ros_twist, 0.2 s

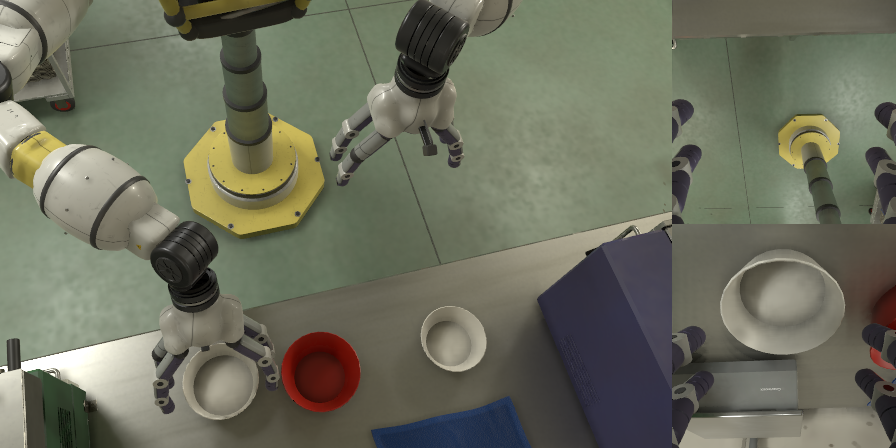R 1005 -293 114, 47 -5 -88, 11 99 0, 178, tips 29 -102 234, 29 102 234, -29 102 234, -29 -102 234. L 727 165 331, 0 0 -100, -11 -99 0, 202, tips 29 117 235, 29 -117 235, -29 -117 235, -29 117 235. Camera 1262 -216 1331, -38 19 -90, 32 94 7

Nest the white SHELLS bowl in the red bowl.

right_twist: {linear: {x: 0.000, y: 0.000, z: 0.000}, angular: {x: 0.00, y: 0.00, z: 0.00}}
right_gripper: {position: 0.178}
right_thumb: {thumb_x: 0.000, thumb_y: 0.000, thumb_z: 0.000}
right_index: {index_x: 0.000, index_y: 0.000, index_z: 0.000}
right_middle: {middle_x: 0.000, middle_y: 0.000, middle_z: 0.000}
right_ring: {ring_x: 0.000, ring_y: 0.000, ring_z: 0.000}
left_twist: {linear: {x: 0.000, y: 0.000, z: 0.000}, angular: {x: 0.00, y: 0.00, z: 0.00}}
left_gripper: {position: 0.202}
left_thumb: {thumb_x: 0.000, thumb_y: 0.000, thumb_z: 0.000}
left_index: {index_x: 0.000, index_y: 0.000, index_z: 0.000}
left_middle: {middle_x: 0.000, middle_y: 0.000, middle_z: 0.000}
left_ring: {ring_x: 0.000, ring_y: 0.000, ring_z: 0.000}
